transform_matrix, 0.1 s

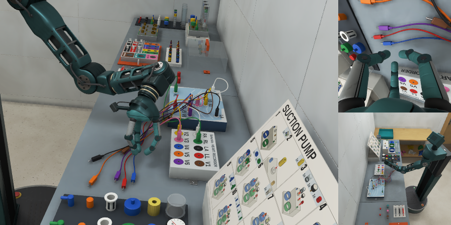R 411 -393 74, -9 -36 -93, 80 53 -28, 23, tips 0 -20 153, 17 10 152, -17 10 152. Base. Camera 242 -1289 705, 23 85 -48, 97 -22 9
matrix: -0.590 0.802 -0.090 0.411 0.770 0.526 -0.362 -0.393 -0.243 -0.283 -0.928 0.074; gripper: 0.023; thumb: 0.000 -0.020 0.153; index: 0.017 0.010 0.152; middle: -0.017 0.010 0.152
base: 0.000 0.000 0.000

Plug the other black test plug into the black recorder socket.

matrix: -0.666 0.718 -0.202 0.370 0.728 0.567 -0.386 -0.375 -0.163 -0.404 -0.900 0.065
